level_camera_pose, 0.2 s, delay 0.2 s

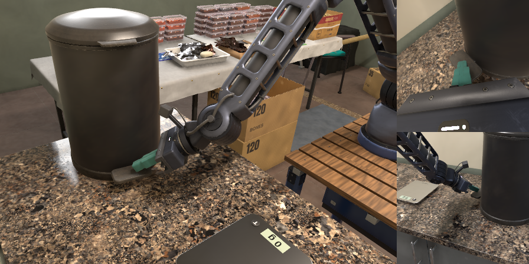R -124 472 613, -83 56 3, 4 0 100, 0. Camera 537, 2 52 85, 100 -4 0
R469618403417556503504500600000

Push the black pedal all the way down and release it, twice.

R469625403
